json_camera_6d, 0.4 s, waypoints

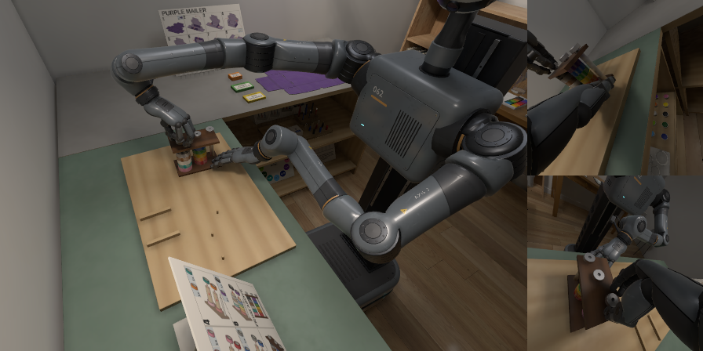R -251 -111 820, -5 71 71, 95 25 -18, 30, tips 17 23 123, 26 70 125, 6 70 125, -13 40 66. L -67 -10 928, -11 68 72, 93 32 -16, 28, tips 58 -103 74, 33 -143 96, 6 -153 101, -22 -144 97. Base. Camera 660, 5 -70 -71
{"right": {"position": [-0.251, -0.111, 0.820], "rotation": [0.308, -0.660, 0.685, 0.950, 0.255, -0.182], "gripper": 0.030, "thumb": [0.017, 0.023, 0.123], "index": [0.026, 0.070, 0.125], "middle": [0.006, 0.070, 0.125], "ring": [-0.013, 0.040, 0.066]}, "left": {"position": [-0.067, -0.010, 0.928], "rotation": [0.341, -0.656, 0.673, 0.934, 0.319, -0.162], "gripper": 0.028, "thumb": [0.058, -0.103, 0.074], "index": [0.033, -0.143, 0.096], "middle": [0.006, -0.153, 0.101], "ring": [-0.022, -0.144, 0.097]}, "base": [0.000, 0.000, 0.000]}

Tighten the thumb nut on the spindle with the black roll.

{"right": {"position": [-0.253, -0.110, 0.822], "rotation": [0.326, -0.657, 0.680, 0.944, 0.267, -0.194], "gripper": 0.022, "thumb": [0.017, 0.027, 0.123], "index": [0.026, 0.067, 0.125], "middle": [0.006, 0.065, 0.125], "ring": [-0.013, 0.041, 0.066]}, "left": {"position": [-0.066, -0.001, 0.934], "rotation": [0.340, -0.660, 0.671, 0.939, 0.274, -0.207], "gripper": 0.013, "thumb": [0.059, -0.103, 0.074], "index": [0.033, -0.144, 0.096], "middle": [0.004, -0.134, 0.118], "ring": [-0.022, -0.144, 0.097]}, "base": [0.000, 0.000, 0.000]}
